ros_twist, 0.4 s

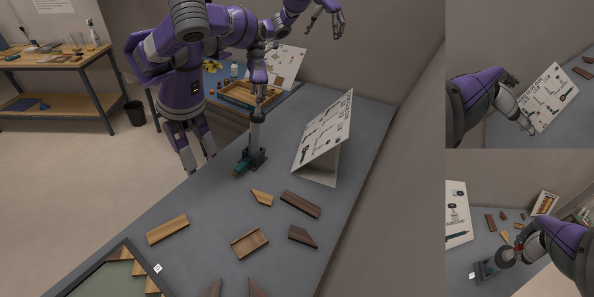R 402 21 1159, 0 1 -100, 70 -71 0, 10, tips 15 35 123, 24 59 125, 6 61 125, -10 43 56. L 465 321 1333, 0 0 -100, -100 0 0, 96, tips 15 12 123, 21 -106 124, 4 -106 125, -13 -107 122. Base. Camera 789 -593 1546, -52 53 -67, 74 68 -3

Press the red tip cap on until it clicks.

right_twist: {linear: {x: 0.001, y: 0.002, z: 0.000}, angular: {x: 0.00, y: 0.01, z: -0.02}}
right_gripper: {position: 0.000}
right_thumb: {thumb_x: -0.004, thumb_y: -0.033, thumb_z: 0.011}
right_index: {index_x: 0.004, index_y: 0.015, index_z: 0.007}
right_middle: {middle_x: 0.002, middle_y: 0.017, middle_z: 0.008}
right_ring: {ring_x: 0.000, ring_y: 0.000, ring_z: 0.000}
left_twist: {linear: {x: 0.000, y: 0.000, z: 0.000}, angular: {x: 0.00, y: 0.00, z: 0.00}}
left_gripper: {position: 0.096}
left_thumb: {thumb_x: 0.000, thumb_y: 0.000, thumb_z: 0.000}
left_index: {index_x: 0.000, index_y: 0.000, index_z: 0.000}
left_middle: {middle_x: 0.000, middle_y: 0.000, middle_z: 0.000}
left_ring: {ring_x: 0.000, ring_y: 0.000, ring_z: 0.000}
cmd_vel: {linear: {x: 0.000, y: 0.000}, angular: {z: 0.000}}
